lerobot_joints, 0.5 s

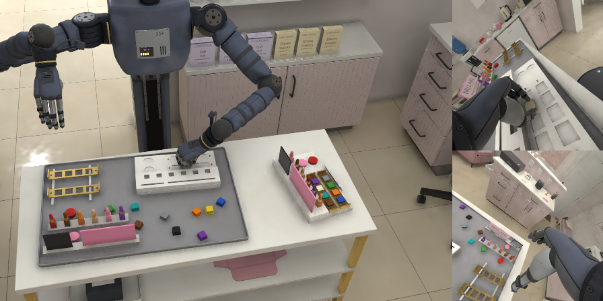R joints 91 66 -53 110 -102 98 -141, 502 -325 409, 0 0 -100, 100 0 0, 96, tips 15 -12 123, 21 106 124, 4 106 125, -13 107 122, -28 104 102. L joints 44 39 -61 100 88 -65 -49, 434 68 39, -6 -8 -99, 7 99 -9, 8, tips 15 -32 124, 15 -66 125, 6 -45 63, -10 -42 56, -22 -42 51. Torso joints 758. Base. Camera 1764 -155 1468, -68 19 -71, 22 97 5
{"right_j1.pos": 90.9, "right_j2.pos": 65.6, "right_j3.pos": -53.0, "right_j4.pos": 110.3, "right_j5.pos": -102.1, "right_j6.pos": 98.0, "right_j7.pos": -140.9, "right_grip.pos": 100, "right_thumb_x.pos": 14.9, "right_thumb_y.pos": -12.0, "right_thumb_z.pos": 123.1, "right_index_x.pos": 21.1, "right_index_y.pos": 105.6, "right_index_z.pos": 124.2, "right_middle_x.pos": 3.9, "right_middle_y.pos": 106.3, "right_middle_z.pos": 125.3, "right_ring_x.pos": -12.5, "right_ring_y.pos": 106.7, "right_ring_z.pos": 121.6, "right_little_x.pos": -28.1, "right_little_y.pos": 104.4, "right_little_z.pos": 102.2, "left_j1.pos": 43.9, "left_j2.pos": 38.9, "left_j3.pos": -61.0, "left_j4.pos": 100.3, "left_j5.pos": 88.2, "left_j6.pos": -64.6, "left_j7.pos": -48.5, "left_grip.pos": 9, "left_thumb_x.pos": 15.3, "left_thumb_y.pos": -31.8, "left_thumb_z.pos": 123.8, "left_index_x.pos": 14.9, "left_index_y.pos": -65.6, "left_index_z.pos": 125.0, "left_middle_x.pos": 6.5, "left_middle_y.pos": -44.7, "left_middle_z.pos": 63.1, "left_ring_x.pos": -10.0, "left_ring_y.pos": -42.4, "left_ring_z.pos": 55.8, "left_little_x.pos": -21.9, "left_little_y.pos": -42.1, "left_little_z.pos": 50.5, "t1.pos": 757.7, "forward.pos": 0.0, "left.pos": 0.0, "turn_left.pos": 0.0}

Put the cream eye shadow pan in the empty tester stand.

{"right_j1.pos": 90.9, "right_j2.pos": 65.7, "right_j3.pos": -53.0, "right_j4.pos": 110.3, "right_j5.pos": -102.1, "right_j6.pos": 98.0, "right_j7.pos": -140.9, "right_grip.pos": 100, "right_thumb_x.pos": 14.9, "right_thumb_y.pos": -12.0, "right_thumb_z.pos": 123.1, "right_index_x.pos": 21.1, "right_index_y.pos": 105.6, "right_index_z.pos": 124.3, "right_middle_x.pos": 3.9, "right_middle_y.pos": 106.3, "right_middle_z.pos": 125.3, "right_ring_x.pos": -12.6, "right_ring_y.pos": 106.7, "right_ring_z.pos": 121.6, "right_little_x.pos": -28.2, "right_little_y.pos": 104.3, "right_little_z.pos": 102.2, "left_j1.pos": 44.0, "left_j2.pos": 39.3, "left_j3.pos": -60.8, "left_j4.pos": 101.6, "left_j5.pos": 88.2, "left_j6.pos": -64.8, "left_j7.pos": -47.5, "left_grip.pos": 14, "left_thumb_x.pos": 14.9, "left_thumb_y.pos": -27.6, "left_thumb_z.pos": 123.9, "left_index_x.pos": 14.8, "left_index_y.pos": -69.7, "left_index_z.pos": 125.1, "left_middle_x.pos": 6.5, "left_middle_y.pos": -44.3, "left_middle_z.pos": 63.1, "left_ring_x.pos": -10.1, "left_ring_y.pos": -42.6, "left_ring_z.pos": 55.7, "left_little_x.pos": -21.6, "left_little_y.pos": -42.1, "left_little_z.pos": 50.4, "t1.pos": 757.7, "forward.pos": 0.0, "left.pos": 0.0, "turn_left.pos": 0.0}
